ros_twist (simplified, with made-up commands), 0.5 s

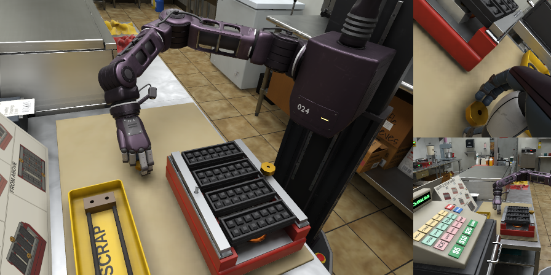R 520 -210 25, 0 0 -100, 27 96 0, 38, tips 12 14 104, 20 65 105, 5 65 105, -8 34 55, -18 33 50. Base. Camera 797 207 484, -62 -51 -60, -70 71 11

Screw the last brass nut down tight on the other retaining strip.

twist: {linear: {x: 0.000, y: 0.000, z: 0.000}, angular: {x: 0.00, y: 0.00, z: 0.00}}
gripper: {position: 0.023}
thumb: {thumb_x: 0.000, thumb_y: 0.014, thumb_z: 0.000}
index: {index_x: 0.000, index_y: -0.018, index_z: 0.000}
middle: {middle_x: 0.000, middle_y: -0.018, middle_z: 0.000}
ring: {ring_x: 0.000, ring_y: 0.000, ring_z: 0.000}
little: {little_x: 0.000, little_y: 0.000, little_z: 0.000}
cmd_vel: {linear: {x: 0.000, y: 0.000}, angular: {z: 0.000}}
